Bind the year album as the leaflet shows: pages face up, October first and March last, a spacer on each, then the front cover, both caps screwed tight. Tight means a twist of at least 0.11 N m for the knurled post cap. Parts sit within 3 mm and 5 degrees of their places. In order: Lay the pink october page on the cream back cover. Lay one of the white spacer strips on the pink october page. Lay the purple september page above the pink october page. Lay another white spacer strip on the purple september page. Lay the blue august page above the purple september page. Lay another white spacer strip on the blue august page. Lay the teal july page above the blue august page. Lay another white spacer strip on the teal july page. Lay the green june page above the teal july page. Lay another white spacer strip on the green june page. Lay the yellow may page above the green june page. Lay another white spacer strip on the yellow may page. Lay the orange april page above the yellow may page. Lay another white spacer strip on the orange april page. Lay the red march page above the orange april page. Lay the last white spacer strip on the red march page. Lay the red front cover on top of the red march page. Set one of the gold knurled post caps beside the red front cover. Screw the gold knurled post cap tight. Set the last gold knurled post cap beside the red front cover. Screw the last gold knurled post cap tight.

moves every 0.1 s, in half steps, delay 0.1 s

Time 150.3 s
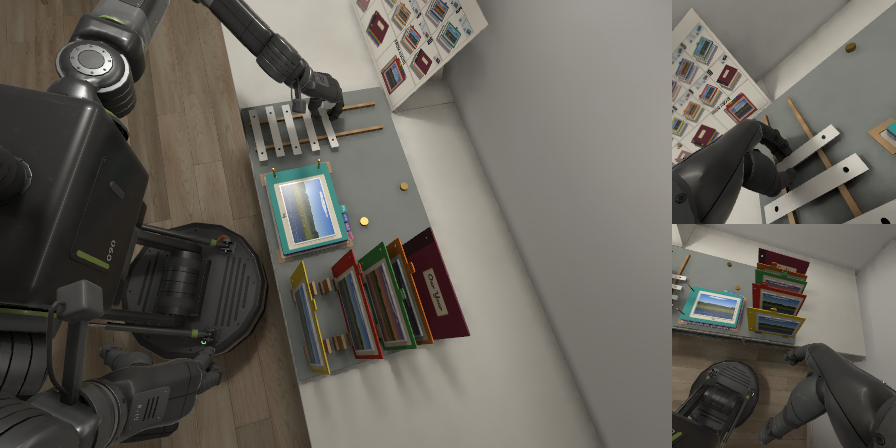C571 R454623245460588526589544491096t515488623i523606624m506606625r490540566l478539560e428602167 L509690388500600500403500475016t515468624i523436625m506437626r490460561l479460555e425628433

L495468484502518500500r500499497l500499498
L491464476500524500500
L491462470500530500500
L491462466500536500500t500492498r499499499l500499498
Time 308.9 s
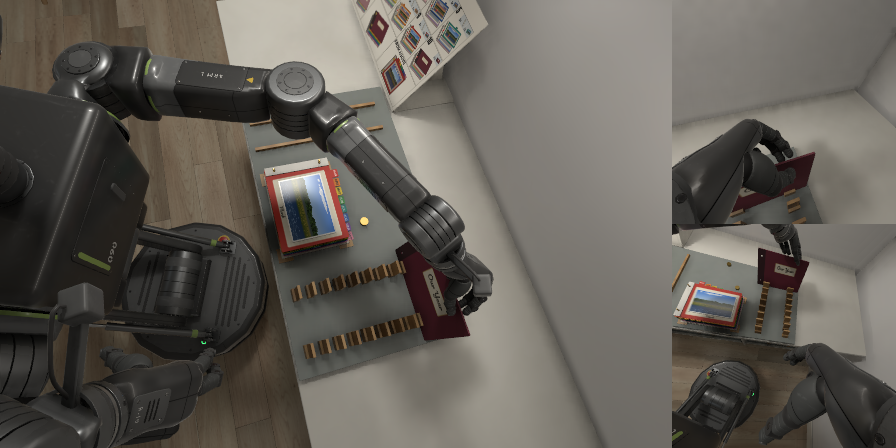C571 R454623245459588526589544491096t515488623i523606624m506606625r490540566l478539560e428602167 L569657264500582442405482475013t515467624i524439625m506439625r490460566l479461560e493622345

Lt500496500i500504500m500505500
hold
Li500505500m500505500
Lt500497500i500505500m500505500
Lt500497500i500505500m500505500
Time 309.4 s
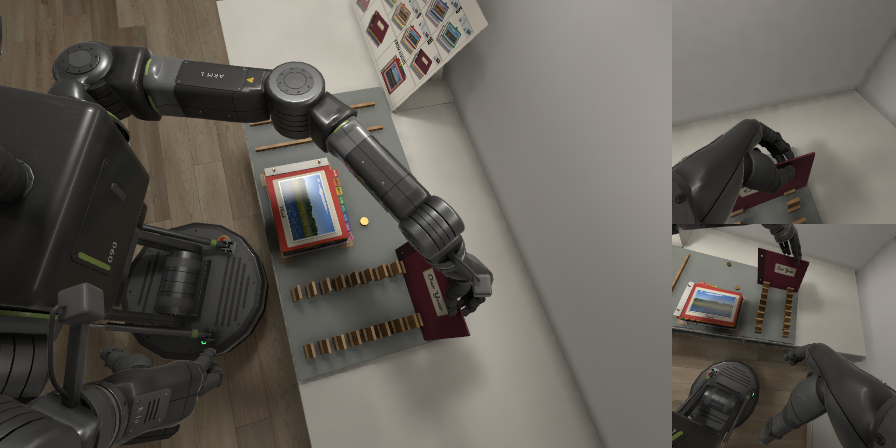C571 R454623245459588526589544491096t515488623i523606624m506606625r490540566l478539560e428602167 L569657264500582442405482475003t515463624i524445625m506445625r490460566l479461560e493622345

Lt500497501i500505500m500505500
Lt500497499i499502499m500501499
Lt501488495i498505497m500504496r500500498l500500498
Lt502480491i497508496m499508495r500500497l501500497
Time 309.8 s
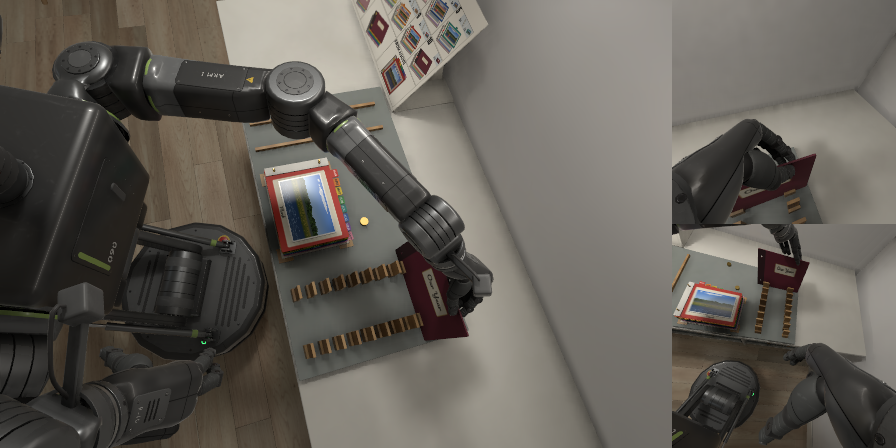C571 R454623245459588526589544491096t515488623i523606624m506606625r490540566l478539560e428602167 L569657264500582442405482475000t515462624i524447625m506447625r490460566l478461559e493622345

Lt502479491i498509496m499510495r500500497
Li498510496r500500497l501499497
Lr500500497
Lr500500497l500500498
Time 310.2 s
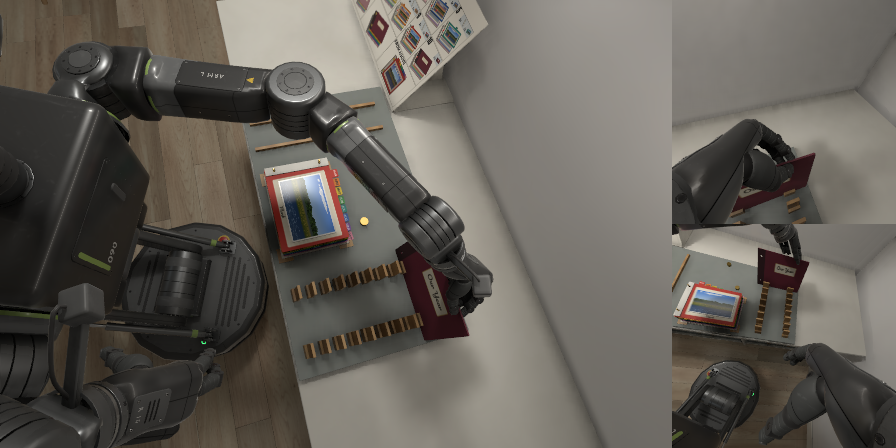C571 R454623245459588526589544491096t515488623i523606624m506606625r490540566l478539560e428602167 L569657264500582442405483475000t515460623i524448625m505448625r490460561l479460555e493622345

Lr500500497l500500498
hold
Lr500499497l500499498
hold
hold
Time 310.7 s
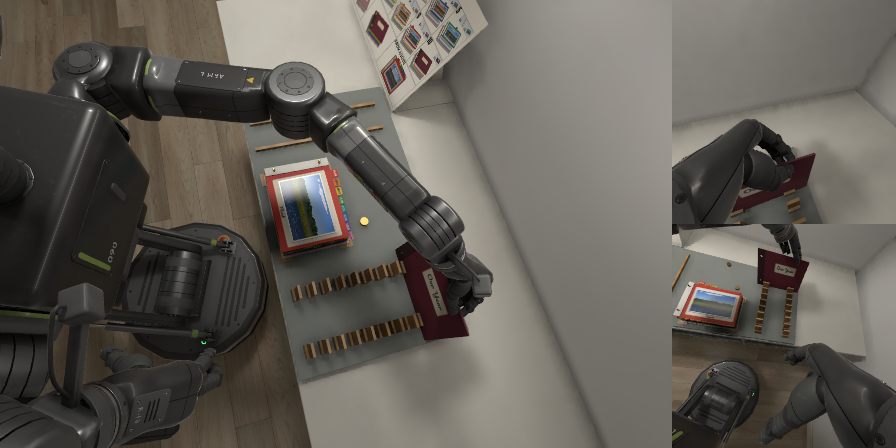C571 R454623245459588526589544491096t515488623i523606624m506606625r490540566l478539560e428602167 L569657264500582442405483475000t515460623i524448625m505448625r491459558l479459553e493622345

L498492502r499499499l500499499
L500484502
L502468506
L504454510r500498499l500500499
